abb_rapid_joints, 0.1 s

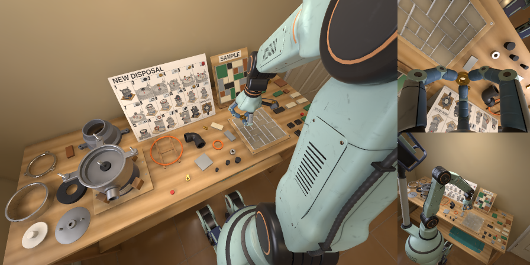R joints 25 5 121 6 44 -132, 334 -161 128, 1 -1 -100, -23 97 -2, 22, tips 0 -21 132, 16 8 132, -15 8 132. Torso joints 180. Base. Camera 42 180 637, 50 -23 -83, -42 -91 0
MoveAbsJ [25.0,4.9,120.5,5.9,44.1,-132.4], vmax, fine, tool0;
g_MoveTo 21.8;
Set_thumb [0.0,-21.2,131.8];
Set_index [16.4,8.0,131.8];
Set_middle [-15.3,7.8,131.9];
Set_torso [180.0];
Set_base [0.0,0.0,0.0];

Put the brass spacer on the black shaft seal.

MoveAbsJ [16.8,0.4,122.0,4.2,46.9,-128.5], vmax, fine, tool0;
g_MoveTo 7.3;
Set_thumb [0.0,-19.5,131.0];
Set_index [12.6,6.6,129.9];
Set_middle [-12.1,5.5,130.0];
